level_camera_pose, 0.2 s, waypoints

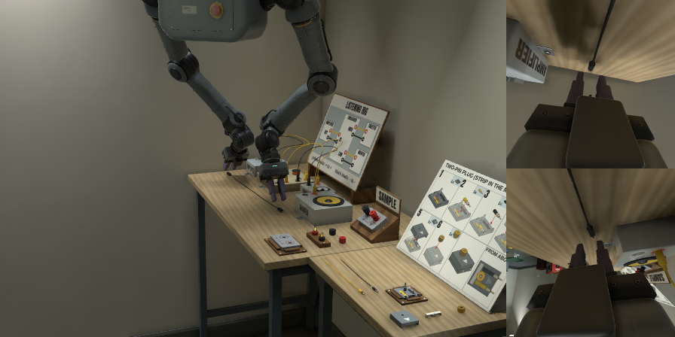R 89 709 2114, 19 83 -53, 94 0 33, 24. L -97 718 2546, -28 71 65, -92 0 -40, 26. Base. Camera 1580, 0 27 96, 100 0 0
R522677778519583447594500533024 L476679886472571565408500460026 B500500500

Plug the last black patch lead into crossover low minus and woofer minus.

R523679779522579443593500536020 L476683887471571564409500459020
